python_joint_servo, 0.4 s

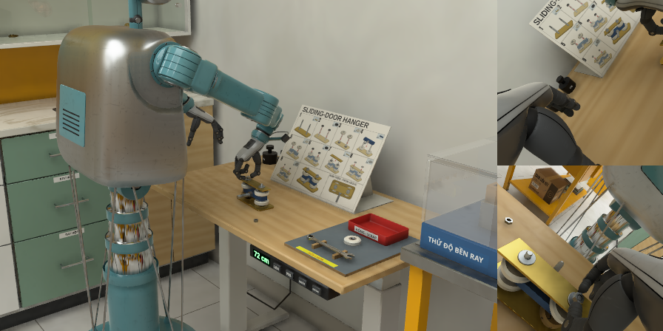R joints 68 4 -88 50 97 -96 -129, 415 -62 68, 0 -1 -100, -100 8 0, 8, tips 18 30 106, 18 63 108, 6 44 73. L joints 12 37 -23 127 27 -76 19, 418 199 143, 0 0 -100, -93 36 0, 96, tips 15 12 123, 21 -106 124, 4 -106 125. Torso joints 322. Base. Camera -779 -1623 749, 58 76 -31, 79 -61 0
right.servo_j([1.193, 0.074, -1.536, 0.876, 1.689, -1.670, -2.256])
right.gripper.move(0.008)
right.move_thumb(0.018, 0.030, 0.106)
right.move_index(0.018, 0.063, 0.108)
right.move_middle(0.006, 0.044, 0.073)
left.servo_j([0.214, 0.644, -0.404, 2.217, 0.468, -1.332, 0.337])
left.gripper.move(0.096)
left.move_thumb(0.015, 0.012, 0.123)
left.move_index(0.021, -0.106, 0.124)
left.move_middle(0.004, -0.106, 0.125)
torso.move(0.322)
base.move(0.000, 0.000, 0.000)

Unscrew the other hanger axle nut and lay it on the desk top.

right.servo_j([1.067, 0.414, -1.388, 1.298, 1.698, -1.187, -1.421])
right.move_thumb(0.018, 0.031, 0.106)
right.move_middle(0.006, 0.044, 0.074)
left.servo_j([0.213, 0.644, -0.404, 2.216, 0.467, -1.331, 0.336])
